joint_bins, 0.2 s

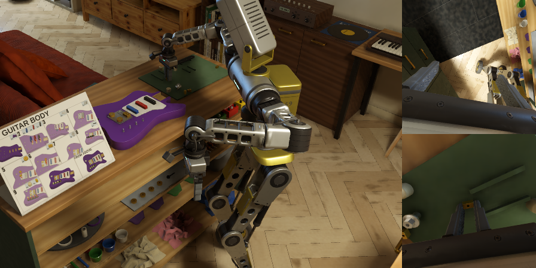R joints 79 100 -98 84 -86 72 -37, 275 -616 24, 0 0 -100, 35 -94 0, 19. L joints -15 112 22 99 112 -92 17, 379 432 236, 0 0 -100, 0 -100 0, 110. Torso joints 424. Base. Camera 633 1447 1189, -21 -78 -59, -97 23 4

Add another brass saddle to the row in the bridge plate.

130 131 138 131 126 140 129 0 128 128 128 128 128 128 128 255 128 128 128 128
